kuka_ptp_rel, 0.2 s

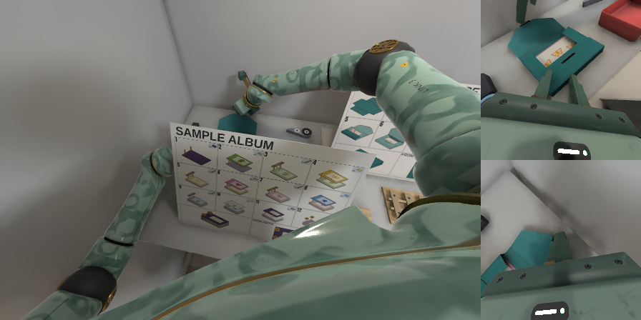R joints 90 33 -117 72 -124 34 28, 662 -221 35, 55 16 -82, 38 -92 8, 0. L joints 30 7 -40 87 -145 60 -74, 499 -74 26, 30 -78 -55, -95 -17 -27, 34. Torso joints 321. Base. Camera 135 -25 543, 50 -19 -85, -36 -93 0

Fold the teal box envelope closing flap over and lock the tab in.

R: PTP_REL {A1 1.79, A2 2.43, A3 0.47, A4 2.14, A5 9.41, A6 -1.79, A7 -11.63}
L: GRIP(32.5)
